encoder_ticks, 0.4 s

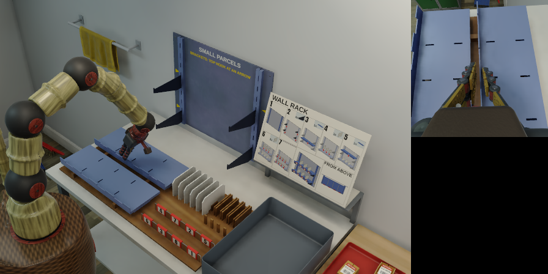R joints -27 13 50 84 50 43 -128, 445 371 104, -22 48 -85, 91 41 -1, 14. Torso joints 258. Camera 93 -1260 1425, 33 73 -60, 91 -41 1
1746,2199,2621,3001,2617,2541,591,14,258

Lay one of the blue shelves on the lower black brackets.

1748,2227,2648,2977,2650,2522,546,14,258
